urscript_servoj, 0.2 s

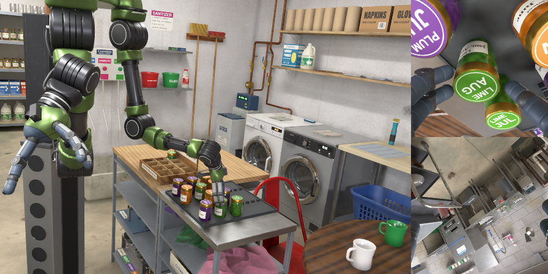R joints 59 12 135 -36 -111 -66, 287 -677 1304, 43 -70 -57, 88 19 43, 126, tips 0 -75 146, 12 74 147, -12 74 147. L joints -20 6 84 -43 -92 -66, 533 146 935, 26 0 -97, 2 100 1, 54, tips 0 36 145, 12 -35 147, -12 -35 146. Torso joints 814. Base. Camera 651 -1230 1549, -14 96 -25, 98 17 8
servoj([1.0283, 0.2038, 2.3581, -0.6222, -1.9330, -1.1519]) # right
rq_move(0) # right
set_thumb([0.000, -0.075, 0.146]) # right
set_index([0.012, 0.074, 0.147]) # right
set_middle([-0.012, 0.074, 0.147]) # right
servoj([-0.3535, 0.1033, 1.4713, -0.7423, -1.5985, -1.1530]) # left
rq_move(145) # left
set_thumb([0.000, 0.036, 0.145]) # left
set_index([0.012, -0.035, 0.147]) # left
set_middle([-0.012, -0.035, 0.146]) # left
set_torso([0.814])
set_base([0.000, 0.000, 0.0000])

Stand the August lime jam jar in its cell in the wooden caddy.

servoj([-0.3546, 0.1051, 1.4496, -0.7423, -1.5830, -1.1383]) # left
rq_move(158) # left
set_thumb([0.000, 0.031, 0.145]) # left
set_index([0.012, -0.031, 0.147]) # left
set_middle([-0.012, -0.031, 0.146]) # left
set_base([0.000, 0.000, -0.0002])
